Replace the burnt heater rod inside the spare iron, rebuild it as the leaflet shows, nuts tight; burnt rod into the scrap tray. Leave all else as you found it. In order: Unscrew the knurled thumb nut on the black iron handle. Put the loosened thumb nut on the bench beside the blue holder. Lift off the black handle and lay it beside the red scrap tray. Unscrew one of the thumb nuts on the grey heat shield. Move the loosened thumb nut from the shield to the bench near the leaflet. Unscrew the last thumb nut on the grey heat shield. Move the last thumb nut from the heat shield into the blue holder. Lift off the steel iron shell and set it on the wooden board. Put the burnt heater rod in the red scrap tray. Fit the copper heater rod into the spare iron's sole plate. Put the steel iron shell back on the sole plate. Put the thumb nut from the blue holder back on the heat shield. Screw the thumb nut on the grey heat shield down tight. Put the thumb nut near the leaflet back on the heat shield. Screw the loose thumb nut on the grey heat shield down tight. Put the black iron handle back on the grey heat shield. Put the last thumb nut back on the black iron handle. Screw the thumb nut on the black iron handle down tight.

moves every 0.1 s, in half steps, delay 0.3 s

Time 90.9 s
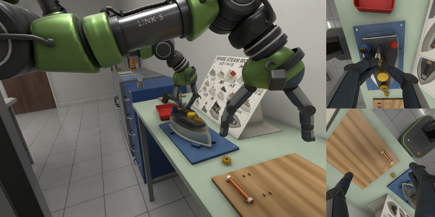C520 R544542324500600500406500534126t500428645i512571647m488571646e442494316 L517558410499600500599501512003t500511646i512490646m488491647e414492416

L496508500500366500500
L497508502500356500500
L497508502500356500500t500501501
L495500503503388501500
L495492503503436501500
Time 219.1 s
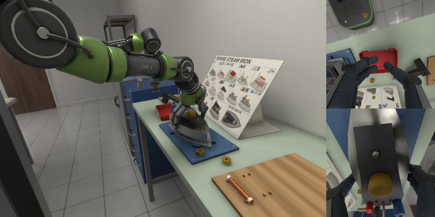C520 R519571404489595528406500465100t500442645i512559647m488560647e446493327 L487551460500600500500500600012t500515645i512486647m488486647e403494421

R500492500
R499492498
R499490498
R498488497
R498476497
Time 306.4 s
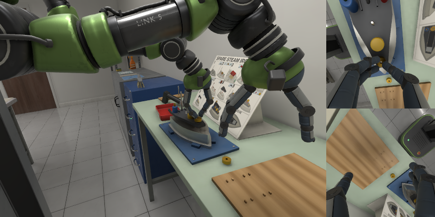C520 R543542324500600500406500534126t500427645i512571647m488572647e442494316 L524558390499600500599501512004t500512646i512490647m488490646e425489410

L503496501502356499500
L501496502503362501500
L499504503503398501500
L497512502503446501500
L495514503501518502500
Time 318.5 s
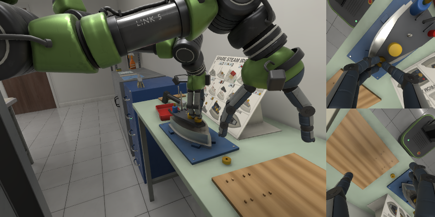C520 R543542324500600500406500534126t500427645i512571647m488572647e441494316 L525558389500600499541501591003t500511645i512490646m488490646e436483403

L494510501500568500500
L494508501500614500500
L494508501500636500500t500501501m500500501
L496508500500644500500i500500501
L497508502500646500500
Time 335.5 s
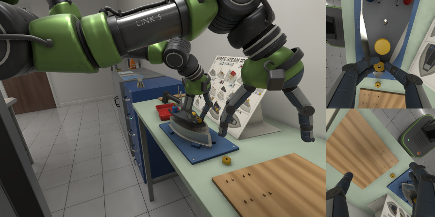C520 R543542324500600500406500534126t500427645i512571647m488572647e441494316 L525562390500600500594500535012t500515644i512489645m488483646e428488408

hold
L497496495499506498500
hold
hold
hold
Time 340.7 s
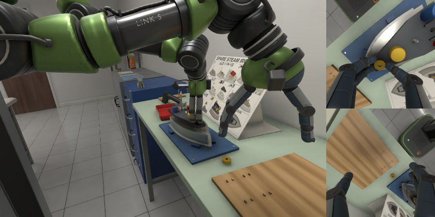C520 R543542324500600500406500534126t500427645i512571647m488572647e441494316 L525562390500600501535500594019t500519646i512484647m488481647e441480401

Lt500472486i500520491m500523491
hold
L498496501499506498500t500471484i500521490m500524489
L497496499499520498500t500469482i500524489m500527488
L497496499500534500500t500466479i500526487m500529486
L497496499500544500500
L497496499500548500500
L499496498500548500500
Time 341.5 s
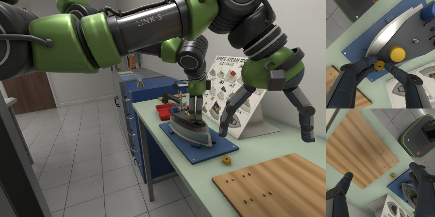C520 R543542324500600500406500534126t500427645i512571647m488572647e441494316 L525562390500600500540500592014t500516644i512486646m488484646e439481402

L499496498500548500500
L499496498499548498500
L499496498499548498500
L499496498501548497500
L499496498501548497500
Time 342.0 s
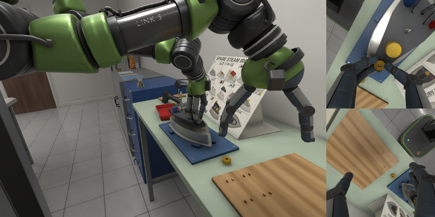C520 R543542324500600500406500534126t500427645i512571647m488572647e441494316 L525562390499600500565500576014t500516644i512486646m488484646e435484404

L499496498502548499500
L499496498500542500500
L499496498499528498500
hold
hold
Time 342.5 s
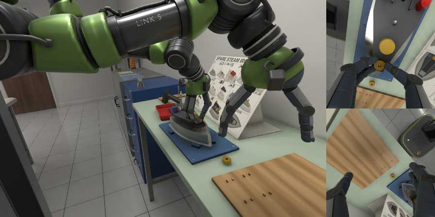C520 R543542324500600500406500534126t500427645i512571647m488572647e441494316 L525562390500600500586500551014t500516644i512486646m488484646e430486407

hold
L498496497
L498496497500504500500
L498496497500514500500
L498496497500524500500
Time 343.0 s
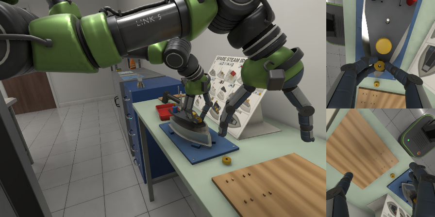C520 R543542324500600500406500534126t500427645i512571647m488572647e441494316 L525562390500600500591500541014t500516644i512486646m488484646e428487408

L498496497500534500500
L499496494499536498500t500467480i500521489m500531485
L499496494499528498500
hold
hold
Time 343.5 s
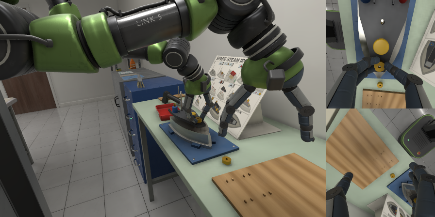C520 R543542324500600500406500534126t500427645i512571647m488572647e441494316 L525562390499600500596501529011t500515644i512490644m488483646e428488408

L498496492
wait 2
L498496492500514500500
L498496492500524500500
L498496492499522498500
L498496492499514498500i500519490m500532483
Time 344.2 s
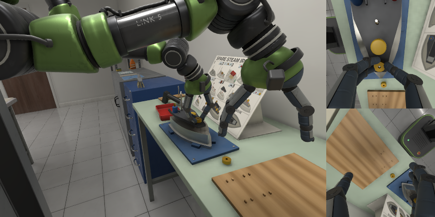C520 R543542324500600500406500534126t500427645i512571647m488572647e441494316 L525562390500600500598500520011t500515644i512491644m488483647e426488409

hold
hold
hold
hold
L497498499500500500500
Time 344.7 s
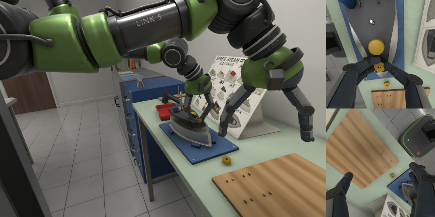C520 R543542324500600500406500534126t500427645i512571647m488572647e441494316 L525562390500600500599500510011t500515644i512491644m488483647e426488410

hold
hold
hold
L497498499500500500500i500517491
hold
hold
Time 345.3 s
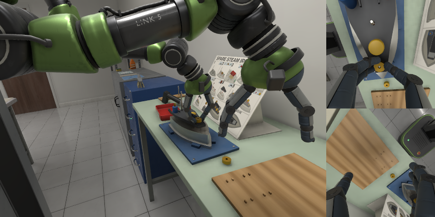C520 R543542324500600500406500534126t500427645i512571647m488572647e441494316 L525562390500600500599500511011t500515644i512491644m488483647e426488410

hold
L497498499500500500500
hold
hold
hold
Lt500472485i500514493m500529486
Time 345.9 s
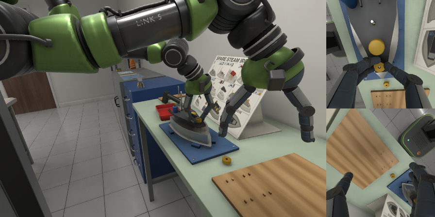C520 R543542324500600500406500534126t500427645i512571647m488572647e441494316 L525562390499600500599501512011t500515644i512491644m488483647e426488410

Lt500487495i500506498m500513496
Lt500501500i500499500m500499500
Lt500502500i500498500m500498500
Lt500503500i500497500m500497500
Lt500503500i500497500m500497500
Lt500509500i500487501m500493499
Lt500509501i500484502
Lt500506501i500486502m500496500
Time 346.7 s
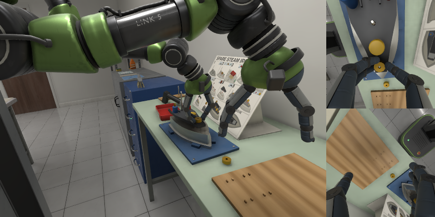C520 R543542324500600500406500534126t500427645i512571647m488572647e441494316 L525562390499600500599501512017t500518644i512489644m488480647e426488410

Li500494501m500499500
Li500499500
L496496498500502500500i500501500
L498490492499506498500
L498480492
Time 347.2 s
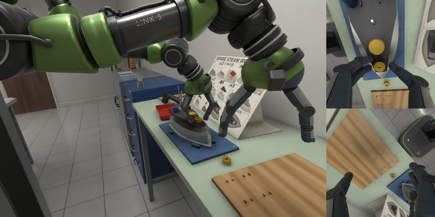C520 R543542324500600500406500534126t500427645i512571647m488572647e441494316 L525562390499600500599501512037t500527645i512473646m488473647e426488410

L497470495
L498446501500498500500
L499422510500490500500
L508424542500482500500
L514444580500474500500
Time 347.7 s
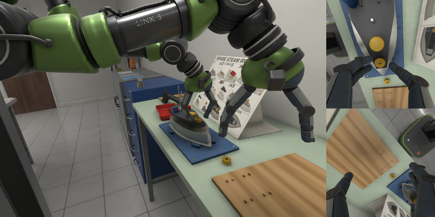C520 R543542324500600500406500534126t500427645i512571647m488572647e441494316 L525559389500600500600500509036t500527645i512474646m488474647e425489410

L524472611501470502500
L527488625500468500500
L528496630500468500500
L526498631502468499500
L522498631502468499500
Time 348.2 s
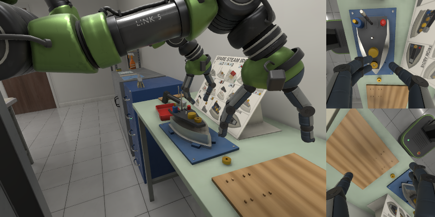C520 R543542324500600500406500534126t500427645i512571647m488572647e441494316 L528547402500600500597500524036t500527645i512474646m488474647e425489412

L519498630502468499500
L505498631502468499500
L497498632502468499500
L484514626500466500500
L476538614500462500500
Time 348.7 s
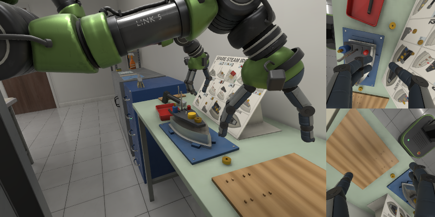C520 R543542324500600500406500534126t500427645i512571647m488572647e441494316 L534548429500600499589500546036t500527645i512474646m488474647e431487419

L477568583501464502500
L485590549503466501500
L492594521502472499500
L496584505502478499500
L497564499502484499500
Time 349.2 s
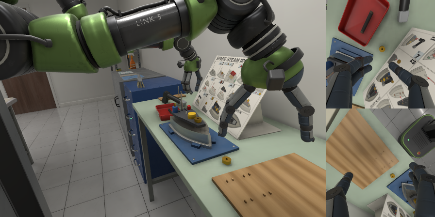C520 R543542324500600500406500534126t500427645i512571647m488572647e441494316 L531555452500600499575501567036t500527645i512474646m488474647e433486425

L496546498502488499500
L497528499
hold
L497504499
hold
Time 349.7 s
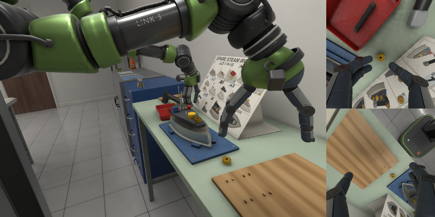C520 R543542324500600500406500534126t500427645i512571647m488572647e441494316 L530570453500600500565500576036t500527645i512474646m488474647e439483426

hold
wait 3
L499516503
L502534503
L504544502
L503540501
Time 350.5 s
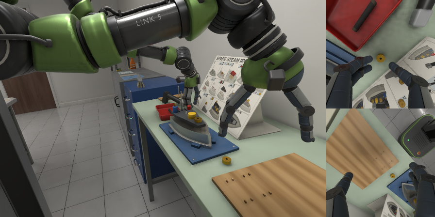C520 R543542324500600500406500534126t500427645i512571647m488572647e441494316 L530571453500600500564500577036t500527645i512474646m488474647e440482426

L500534500
L498526501
L498516501
hold
hold
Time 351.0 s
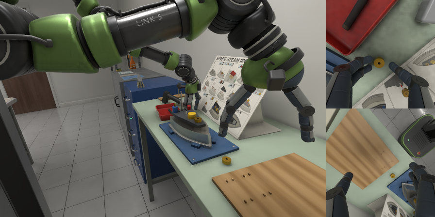C520 R543542324500600500406500534126t500427645i512571647m488572647e441494316 L531579454500600500564500577036t500527645i512474646m488474647e447478428

hold
L497496499
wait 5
L495496499
hold
hold
hold
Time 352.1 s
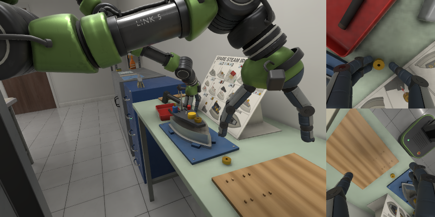C520 R543542324500600500406500534126t500427645i512571647m488572647e441494316 L531581454500600500564500577036t500527645i512474646m488474647e450475428

L497498499
hold
hold
Lt500495500i500505500m500505500
hold
Lt500495500m500505500
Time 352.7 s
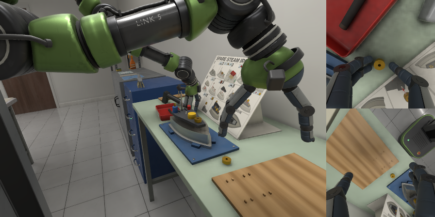C520 R543542324500600500406500534126t500427645i512571647m488572647e441494316 L531581454500600500564500577036t500527645i512474646m488474647e449476428

Lt500495500i500505500m500505500
Lt500495500i500505500m500505500
Lt500495500m500505500
Lt500495500i500505500m500505500
Lt500500499i500499500m500505500
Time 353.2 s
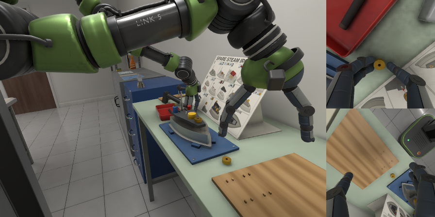C520 R543542324500600500406500534126t500427645i512571647m488572647e441494316 L531581454500600500564500577025t500521645i512479646m488479646e449476428

Lt500496498i500503499m500503499
Lt500491496i500507497m500506497
Lt500490497
Lt500493498i500505499m500505498
L497492499t500492498i500506499m500506498
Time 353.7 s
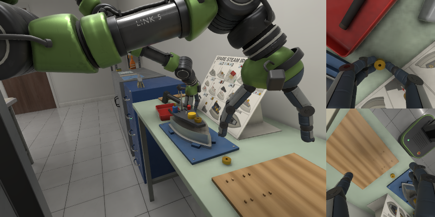C520 R543542324500600500406500534126t500427645i512571647m488572647e441494316 L531581454500600500564500577018t500518645i512482647m488483647e449476428

L497486499i500506498
L497476499m500507498
L497464499
L498442501
L496418500500498500500t500492497
